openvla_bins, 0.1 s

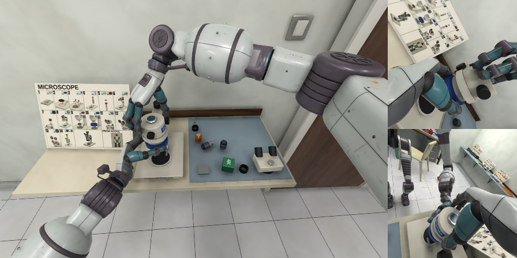R -148 -31 585, 0 73 68, -70 49 -52, 98, tips 21 -1 153, 34 117 155, 9 117 155. L -153 55 653, 82 -37 43, 56 43 -71, 86, tips 20 -11 156, 34 -113 157, 9 -121 155. Base. Head -3 43. Camera 1352, 0 -73 -68

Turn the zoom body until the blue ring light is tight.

128 128 128 128 128 128 204 128 129 128 128 126 128 128 126 128 128 128 128 128 128 128 152 128 128 128 128 128 128 128 128 128 128 128 128 128 128
